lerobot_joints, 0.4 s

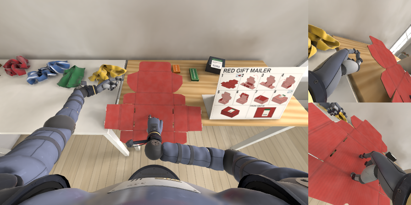R joints 22 18 -81 113 -31 -91 81, 392 12 810, 33 0 -94, 94 -3 33, 33, tips 28 25 124, 28 107 124, 5 40 64, -10 37 59, -22 37 56. L joints 44 23 -14 26 111 -74 -38, 636 230 857, -14 -92 -37, -97 21 -15, 0, tips 33 -78 95, 29 -110 122, 5 -40 64, -10 -38 58, -22 -37 54. Torso joints 730. Base. Head 0 55. Camera 119 -1 1431, 58 0 -82, 0 -100 0
{"right_j1.pos": 21.5, "right_j2.pos": 17.7, "right_j3.pos": -80.9, "right_j4.pos": 112.8, "right_j5.pos": -31.5, "right_j6.pos": -90.6, "right_j7.pos": 81.2, "right_grip.pos": 35, "right_thumb_x.pos": 27.6, "right_thumb_y.pos": 25.4, "right_thumb_z.pos": 124.4, "right_index_x.pos": 28.0, "right_index_y.pos": 106.7, "right_index_z.pos": 123.8, "right_middle_x.pos": 5.4, "right_middle_y.pos": 40.5, "right_middle_z.pos": 63.8, "right_ring_x.pos": -9.6, "right_ring_y.pos": 37.4, "right_ring_z.pos": 59.1, "right_little_x.pos": -21.6, "right_little_y.pos": 37.0, "right_little_z.pos": 55.6, "left_j1.pos": 43.6, "left_j2.pos": 22.9, "left_j3.pos": -14.1, "left_j4.pos": 25.7, "left_j5.pos": 110.7, "left_j6.pos": -73.8, "left_j7.pos": -37.9, "left_grip.pos": 0, "left_thumb_x.pos": 32.8, "left_thumb_y.pos": -78.1, "left_thumb_z.pos": 94.8, "left_index_x.pos": 28.7, "left_index_y.pos": -109.8, "left_index_z.pos": 121.6, "left_middle_x.pos": 5.5, "left_middle_y.pos": -40.1, "left_middle_z.pos": 64.0, "left_ring_x.pos": -10.1, "left_ring_y.pos": -37.7, "left_ring_z.pos": 58.2, "left_little_x.pos": -22.1, "left_little_y.pos": -37.3, "left_little_z.pos": 54.4, "t1.pos": 730.1, "forward.pos": 0.0, "left.pos": 0.0, "turn_left.pos": 0.0, "pan.pos": 0.0, "tilt.pos": 55.0}

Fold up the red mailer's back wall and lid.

{"right_j1.pos": 21.5, "right_j2.pos": 17.5, "right_j3.pos": -80.7, "right_j4.pos": 111.1, "right_j5.pos": -31.3, "right_j6.pos": -89.9, "right_j7.pos": 81.6, "right_grip.pos": 34, "right_thumb_x.pos": 30.9, "right_thumb_y.pos": 25.7, "right_thumb_z.pos": 124.4, "right_index_x.pos": 28.5, "right_index_y.pos": 109.5, "right_index_z.pos": 122.1, "right_middle_x.pos": 5.5, "right_middle_y.pos": 40.1, "right_middle_z.pos": 64.2, "right_ring_x.pos": -9.7, "right_ring_y.pos": 37.5, "right_ring_z.pos": 58.9, "right_little_x.pos": -21.5, "right_little_y.pos": 37.0, "right_little_z.pos": 55.3, "left_j1.pos": 39.1, "left_j2.pos": 21.0, "left_j3.pos": -14.4, "left_j4.pos": 35.1, "left_j5.pos": 109.3, "left_j6.pos": -68.4, "left_j7.pos": -33.1, "left_grip.pos": 0, "left_thumb_x.pos": 32.8, "left_thumb_y.pos": -78.1, "left_thumb_z.pos": 94.8, "left_index_x.pos": 28.6, "left_index_y.pos": -109.8, "left_index_z.pos": 121.6, "left_middle_x.pos": 5.4, "left_middle_y.pos": -40.2, "left_middle_z.pos": 64.0, "left_ring_x.pos": -10.2, "left_ring_y.pos": -37.2, "left_ring_z.pos": 58.5, "left_little_x.pos": -22.0, "left_little_y.pos": -36.9, "left_little_z.pos": 54.8, "t1.pos": 730.0, "forward.pos": 0.1, "left.pos": 0.0, "turn_left.pos": 0.0, "pan.pos": -0.1, "tilt.pos": 55.0}
